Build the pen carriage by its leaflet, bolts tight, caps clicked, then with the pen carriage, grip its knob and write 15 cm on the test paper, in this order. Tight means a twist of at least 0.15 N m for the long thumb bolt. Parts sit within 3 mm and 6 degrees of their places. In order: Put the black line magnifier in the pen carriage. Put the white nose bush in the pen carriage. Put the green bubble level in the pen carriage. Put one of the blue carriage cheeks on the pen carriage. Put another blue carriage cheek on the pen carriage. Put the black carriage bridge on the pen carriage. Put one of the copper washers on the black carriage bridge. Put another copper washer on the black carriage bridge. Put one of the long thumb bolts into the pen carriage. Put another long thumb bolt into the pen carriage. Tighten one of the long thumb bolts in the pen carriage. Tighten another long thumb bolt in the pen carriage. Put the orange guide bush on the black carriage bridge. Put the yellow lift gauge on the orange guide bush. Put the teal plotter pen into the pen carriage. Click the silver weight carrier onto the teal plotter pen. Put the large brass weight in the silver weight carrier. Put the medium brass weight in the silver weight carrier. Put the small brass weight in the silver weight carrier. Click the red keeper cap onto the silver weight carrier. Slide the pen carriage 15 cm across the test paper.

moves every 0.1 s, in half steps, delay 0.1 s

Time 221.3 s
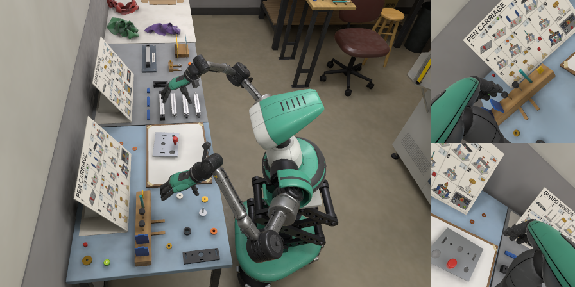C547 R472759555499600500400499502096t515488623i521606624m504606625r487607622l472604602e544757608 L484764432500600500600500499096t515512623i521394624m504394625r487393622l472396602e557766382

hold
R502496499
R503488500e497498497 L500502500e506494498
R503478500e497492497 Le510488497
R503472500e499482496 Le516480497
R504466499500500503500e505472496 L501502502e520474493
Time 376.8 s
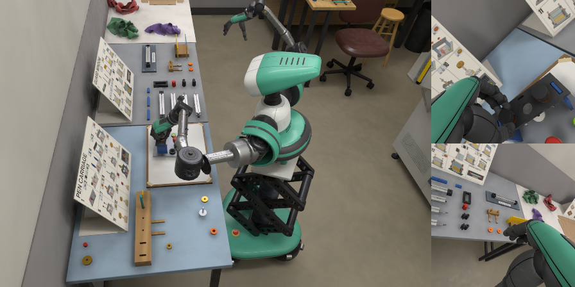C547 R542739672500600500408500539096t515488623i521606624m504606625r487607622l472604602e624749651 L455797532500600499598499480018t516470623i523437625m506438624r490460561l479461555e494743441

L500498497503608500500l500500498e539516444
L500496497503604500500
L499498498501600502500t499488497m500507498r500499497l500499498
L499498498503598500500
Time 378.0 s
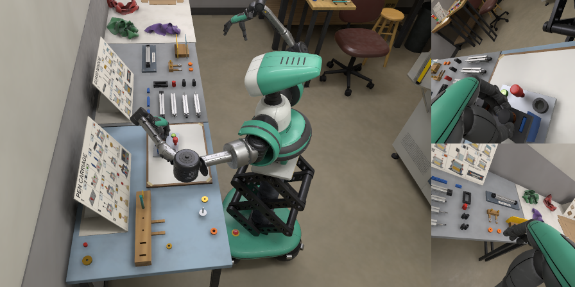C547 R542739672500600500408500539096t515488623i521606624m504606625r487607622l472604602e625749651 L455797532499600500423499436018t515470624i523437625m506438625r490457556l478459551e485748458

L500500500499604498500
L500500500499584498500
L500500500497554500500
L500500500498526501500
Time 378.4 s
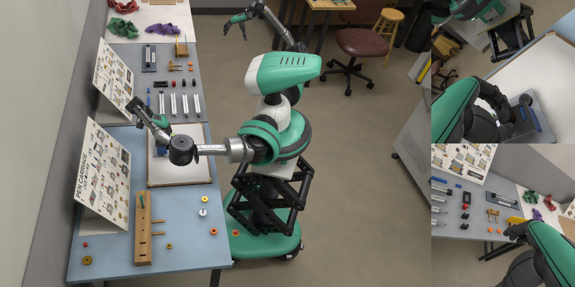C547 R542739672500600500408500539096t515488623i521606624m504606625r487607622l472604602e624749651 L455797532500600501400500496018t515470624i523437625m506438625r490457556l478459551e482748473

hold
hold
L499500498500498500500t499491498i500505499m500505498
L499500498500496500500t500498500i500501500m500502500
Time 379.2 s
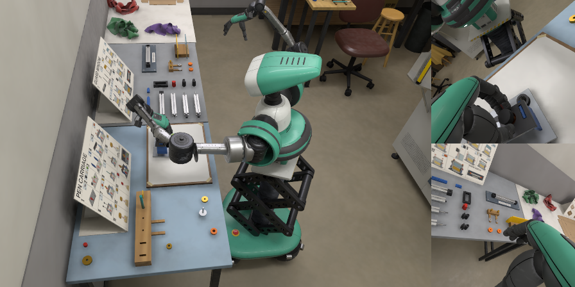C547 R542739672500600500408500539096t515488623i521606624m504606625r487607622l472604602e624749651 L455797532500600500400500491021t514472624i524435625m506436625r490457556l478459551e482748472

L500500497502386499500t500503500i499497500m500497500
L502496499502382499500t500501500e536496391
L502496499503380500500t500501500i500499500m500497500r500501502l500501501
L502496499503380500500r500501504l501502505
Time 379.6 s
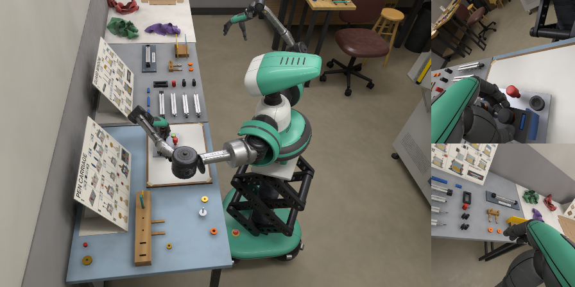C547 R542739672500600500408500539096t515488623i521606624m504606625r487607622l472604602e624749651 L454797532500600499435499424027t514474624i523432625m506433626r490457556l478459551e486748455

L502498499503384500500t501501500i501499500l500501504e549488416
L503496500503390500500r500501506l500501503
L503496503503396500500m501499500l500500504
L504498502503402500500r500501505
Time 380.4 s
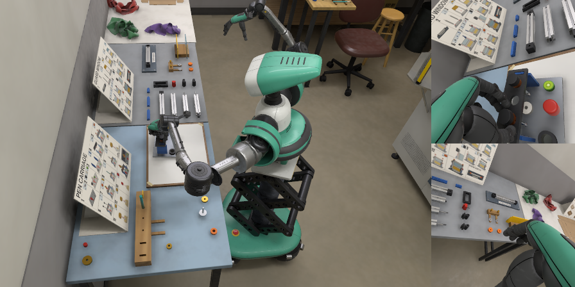C547 R542739672500600500408500539096t515488623i521606624m504606625r487607622l472604602e625749651 L455797532501600500574499433029t515475624i524431625m507431626r490459566l479461559e499744434

L500500503498390501500
L500500503498382501500
L498500501497380500500e448480596
L500498500497380500500e454470610
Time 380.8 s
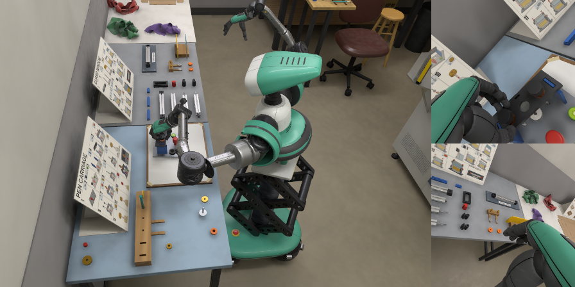C547 R542739672500600500408500539096t515488623i521606624m504606625r487607622l472604602e625749651 L454797532500600501600500505029t515475624i524431625m507431626r490459566l479461559e490741448

L500500500497382500500i500502500m500502500
L500498500497402500500t500496501i500505500m500506500e474486593
L502500499496428498500e487478568
L502498499497458500500t500496500i500505500m500506500
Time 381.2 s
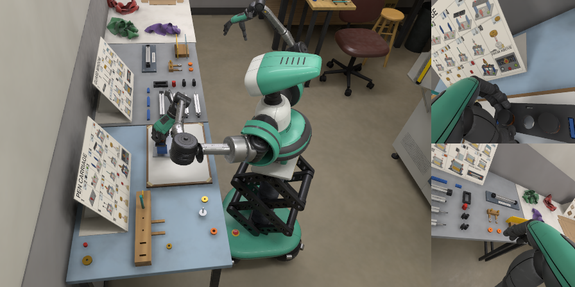C547 R542739672500600500408500539096t515488623i521606624m504606625r487607622l472604602e625749651 L454797532500600501575500567022t515472625i524435625m507435626r490459566l479461559e485737465

Li500501500m500502499e501476523
L502500499499508498500t500492498i499503499m499504498r500500499l500500499e504478499
L500498500499528498500t501488496i499505498m499506497r500500497l500500497e508482485
L500498500500560500500t501487496i499506498m499507497
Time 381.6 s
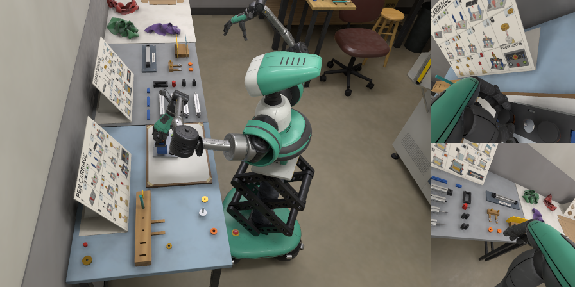C547 R542739672500600500408500539096t515488623i521606624m504606625r487607622l472604602e624749651 L455797532500600500575500566019t516470624i523437625m506437625r490459565l479461558e485733467

L502498499500590500500t500487496i499506498r500500497l501500497
L502498499500610500500t500486496i499506498m500507497r500500497l501499498
L502498499501616502500i499507498l501499498
L502496499503618500500t500486496r500500497l500500498e547530397
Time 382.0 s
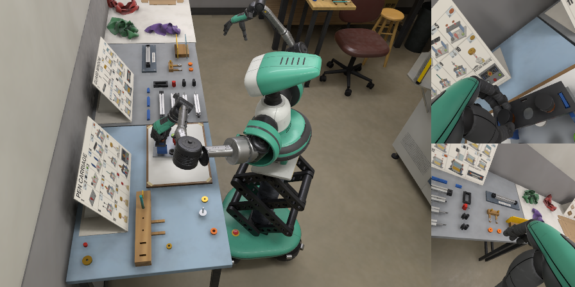C547 R542739672500600500408500539096t515488623i521606624m504606625r487607622l472604602e624749651 L455797532500600499599500514018t516470624i523437625m506437625r490459561l479460555e489734454

L502496499503616500500l500500498
L502496499501610502500r500500497l500500498
L500496500501602502500
L500496500503598500500e518514472
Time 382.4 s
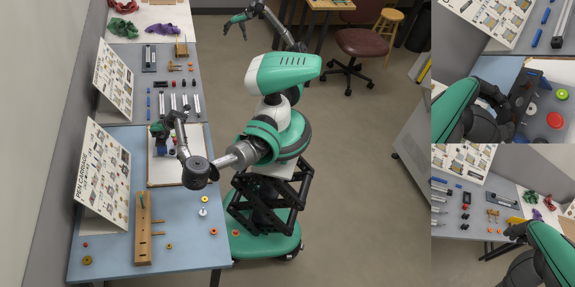C547 R542739672500600500408500539096t515488623i521606624m504606625r487607622l472604602e624749651 L455797532500600498575499433017t516469624i524437625m506437625r491459558l479460553e498742435

L499496498503594500500t499486496r499499498l500499499
L497496500503594500500e494504505
L497498500501596502500
L497498500500598500500r500498499l500499499
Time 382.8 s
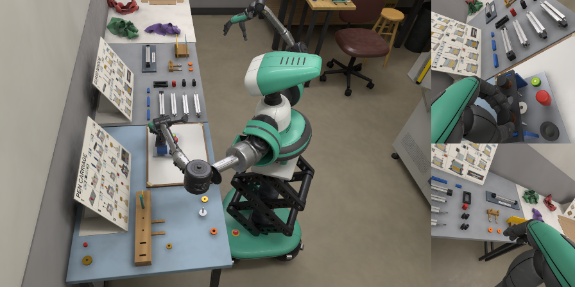C547 R542739672500600500408500539096t515488623i521606624m504606625r487607622l472604602e624749651 L455797532499600499518499402017t516469624i524437625m506437625r490459556l478459552e498743436

L497498500500604500500e462508554
L497498500500610497500
L498498501500614497500
L500498503499616498500e453504600
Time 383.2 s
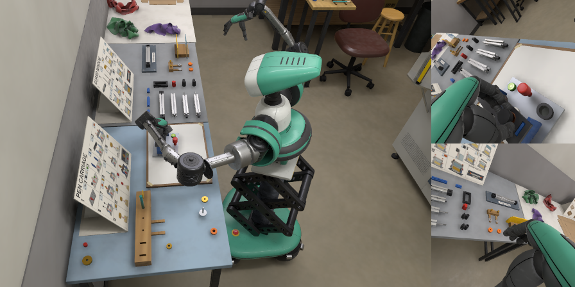C547 R542739672500600500408500539096t515488623i521606624m504606625r487607622l472604602e624749651 L455797532499600500455500411017t516469624i524437625m506437625r490457556l478458551e492744444

L501498502499618498500
L501498502497618500500e467498612
L501498502499604498500
L501498502499584498500
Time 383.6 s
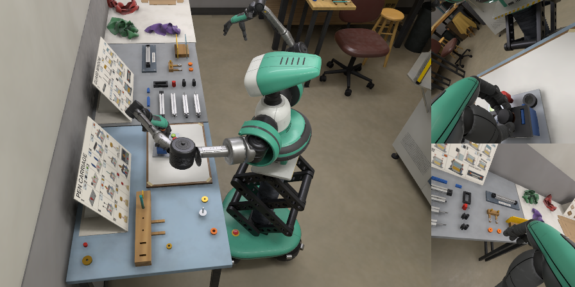C547 R542739672500600500408500539096t515488623i521606624m504606625r487607622l472604602e624749651 L454797532499600501402500478017t516469624i524437625m506437625r490457556l478458551e483745468

L503498500497554500500
L503498500497526500500
hold
hold
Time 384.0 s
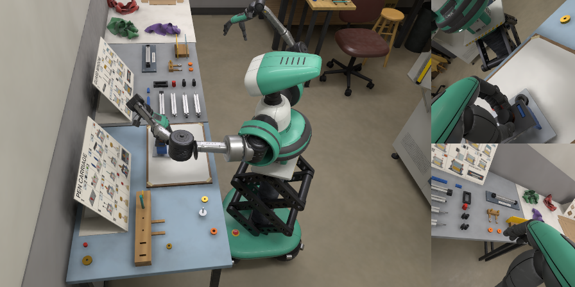C547 R542739672500600500408500539096t515488623i521606624m504606625r487607622l472604602e625749651 L454797532500600501400500502017t515469624i524437625m506437625r490457556l478458551e482746473

L503498500498498501500t499490497i499505498m500505498
L503498500500496500500t500497500i500501500m500502500
L501498502500490500500t500501500i500499500m500499500
L501500502500478500500t500501500i500498500m500498500e503494485
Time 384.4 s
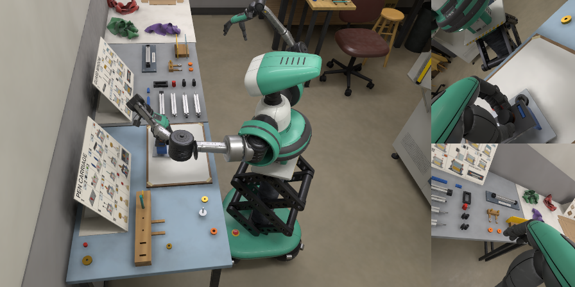C547 R542739672500600500408500539096t515488623i521606624m504606625r487607622l472604602e625749651 L454797532500600500400500499020t515471625i524437625m506437625r490457556l478458551e482746473

L501502502500444500500t500501500i500498500m500498500
L502500499500406500500t500501500i500497500m500497500
L500500497502386499500t500503499i500497500m500497500e524500398
L500498497502380499500
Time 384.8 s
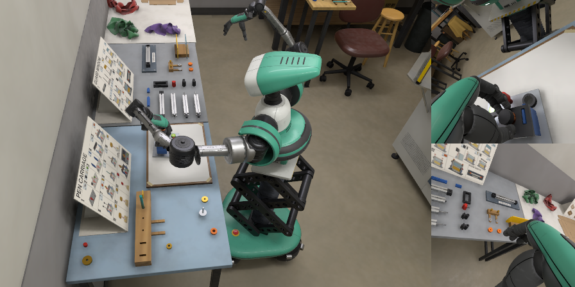C547 R542740672500600500408500539096t515488623i521606624m504606625r487607622l472604602e625749651 L455797533500600499410499456024t515473625i524434625m506434625r490457556l478458551e483746465

L502496499502380499500r500500501l500500501
L502498499503380500500t500501500i500499500m500499500r500502504l500501504e548494402
L502498499503384500500r500501503l500501503
L502496499503390500500i500499500m500499500r500502506l501502505
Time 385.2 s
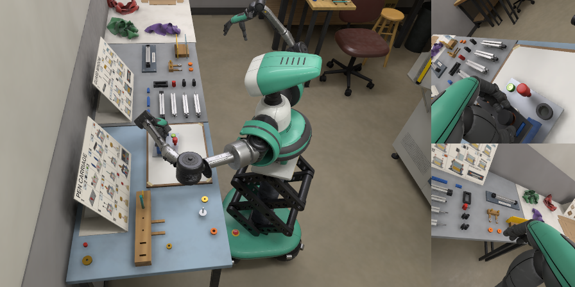C547 R542739672500600500408500539096t515488623i521606624m504606625r487607622l472604602e625749651 L455797532500600499471499404028t515475624i524432625m506432625r490458558l478459553e491745445

L503496500503398500500r500500504l500500503e537482451
L501498502501404502500r500500504l500500503
L501498502501408502500r500500502l500500502
L503498500500408500500r500500502
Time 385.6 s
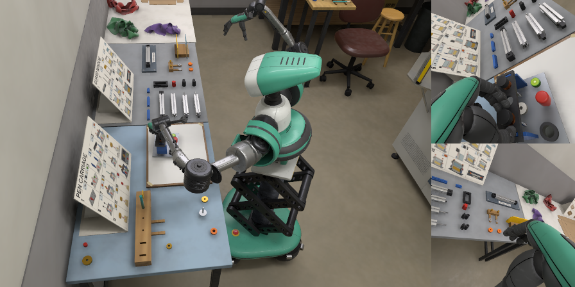C547 R542739672500600500408500539096t515488623i521606624m504606625r487607622l472604602e624749651 L455797532501600500547499412029t515476624i524432625m506431625r490459564l478460557e499741434

L501500502500406500500
L501500502498398501500r500500502l501500501
L498500501498390501500r500501501
L498498501498384501500r500501501
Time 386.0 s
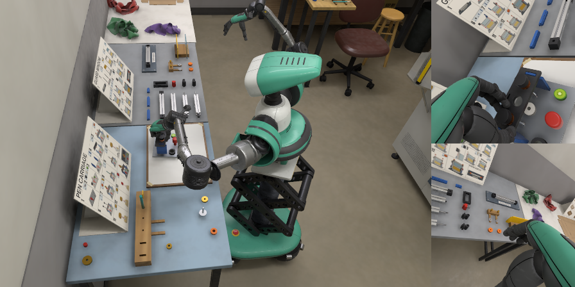C547 R542739672500600500408500539096t515488623i521606624m504606625r487607622l472604602e624749651 L455797532501600500589500454029t515476624i524431625m506431625r490459565l479460559e498739437

L498500501497380500500l500501501e452468598
L498500501497380500500
L497500500497380500500m500501500e464476612
L500500500497398500500t500496500i500503500m500505500
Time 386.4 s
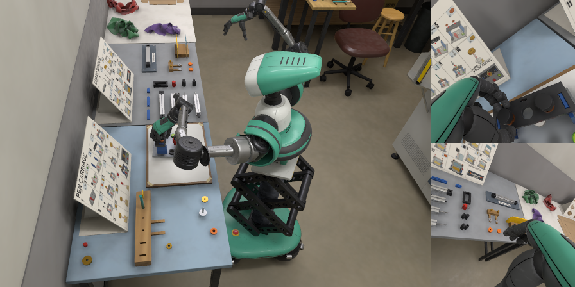C547 R542739672500600500408500539096t515488623i521606624m504606625r487607622l472604602e625749651 L455797532500600502594499533029t515476624i524431625m506431625r490460566l479461560e489734454

L500498500497424500500
L502500499496456498500i500503500m500505500
Lt500497501i500503501m501500500
L502500499499506498500i500503501
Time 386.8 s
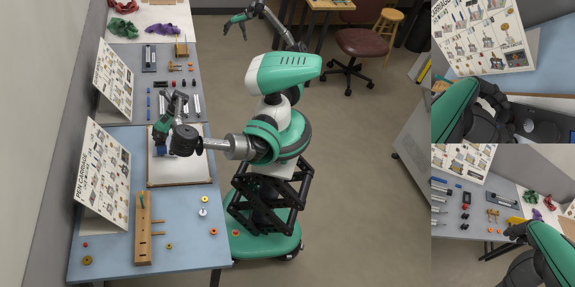C547 R542739672500600500408500539096t515488623i521606624m504606625r487607622l472604602e625749651 L455797532500600500569500572022t515472624i524435625m506436625r490460566l479461560e485733468

L503500500500524500500t500496500i500504500m500499500
L503500500500556500500t500496499i500502499m500504499
L502500499500588500500t500491497i499505498m499507498r500500497l501500498e522496424
L502498499500610500500t500488496i498508497m500509497
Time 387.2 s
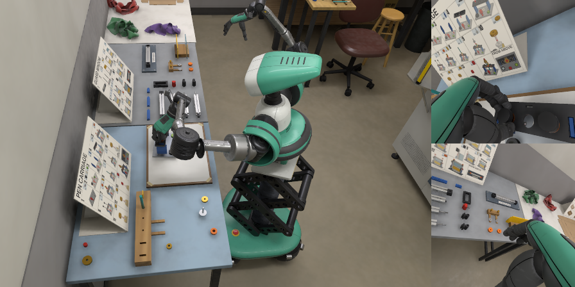C547 R542739672500600500408500539096t515488623i521606624m504606625r487607622l472604602e625749651 L455797532500600500585500552019t516469624i524435626m506435625r490460566l479461560e486733464

L503498500501616502500t500487495r500500497l501500497
L503496500501618502500t500487496r500500497l501500497e544530397
L503496500503618500500r500500497
L503496500503612500500r500500497l500500498
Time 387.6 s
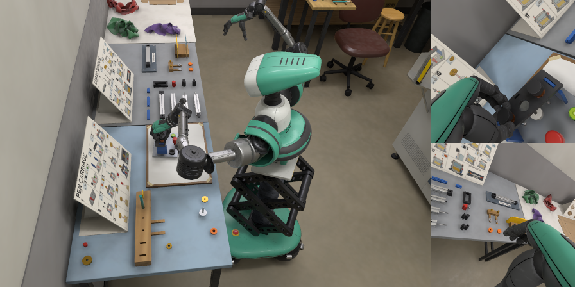C547 R542739672500600500408500539096t515488623i521606624m504606625r487607622l472604602e624749651 L455797532500600499597499476018t516469624i523436625m506436625r490460562l479461556e493736445

L501496502503604500500r500500497l500500498e534526450
L500496500503598500500
L500496500503594500500r500499497l500499498
L498496501501594502500
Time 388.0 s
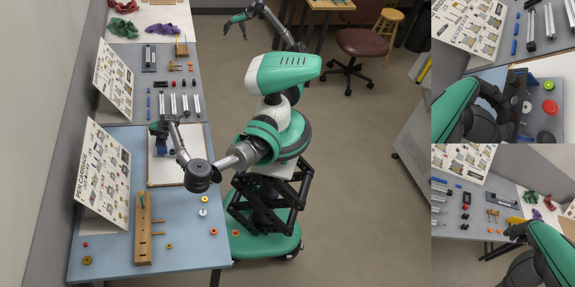C547 R542739672500600500408500539096t515488623i521606624m504606625r487607622l472604602e625749651 L455798532501600499557499418018t515469624i523437625m506436625r491460559l479461554e499741434

L498496501501596502500
L498496501501602502500r499499499l500499499
L498498501501608502500
L500498500500614500500
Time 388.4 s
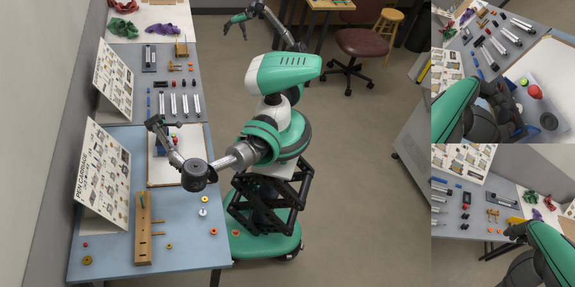C547 R542739672500600500408500539096t515488623i521606624m504606625r487607622l472604602e625749651 L455797532499600499483499401018t516470624i523437625m506437625r490459557l478459552e494745440

L500498500500616500500i500506498r500498499l500499499
L500498500499618498500e455504598
L500498500499618498500
L500498500497618500500t498487495e468492611
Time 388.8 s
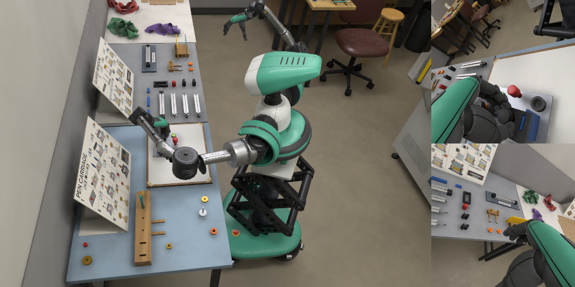C547 R542739672500600500408500539096t515488623i521606624m504606625r487607622l472604602e625749651 L455797532500600501417500444018t516469624i524437625m507437625r490457556l478458551e485747458

L503498500497604500500
L502498499497584500500e488488576
L502498499497554500500
hold
